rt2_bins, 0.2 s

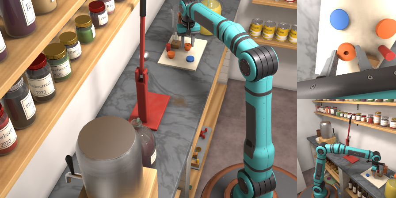R 617 -406 62, 0 1 -100, 78 63 0, 39. Base. Camera -77 1099 1284, 38 -61 -70, -86 -50 -4

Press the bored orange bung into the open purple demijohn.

0 115 159 143 129 129 116 188 128 128 128
